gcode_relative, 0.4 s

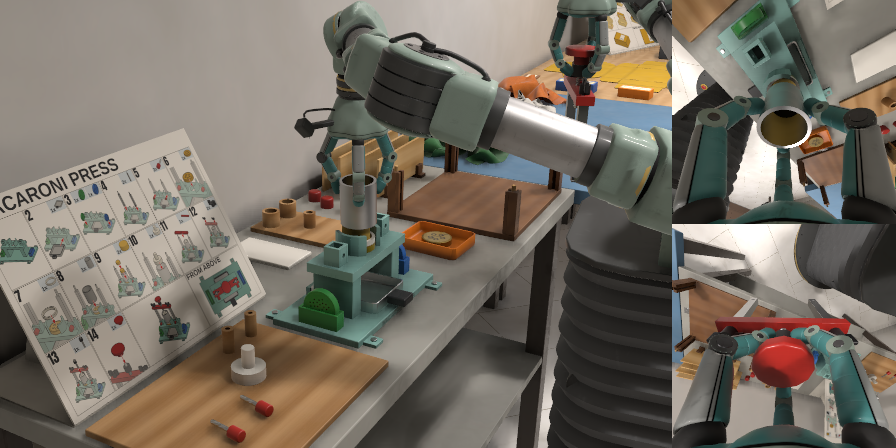R 275 -297 337, 0 0 -100, 24 97 0, 20, tips 0 -19 146, 16 8 145, -16 8 145. L 547 45 193, 0 -5 -100, 99 -12 1, 50, tips 0 33 146, 29 -16 146, -28 -17 146. Base. Camera 102 1189 620, 36 -86 -37, -92 -39 0

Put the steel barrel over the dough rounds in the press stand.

T1 G91 G1 X0.1 Y0.3 Z0.1 A0.0 B0.0 C0.0 S34.5
T2 G91 G1 X0.7 Y3.0 Z-9.3 A-1.8 B0.1 C0.0 S35.3
T2 M100 (middle) -0.6 1.3 -0.3
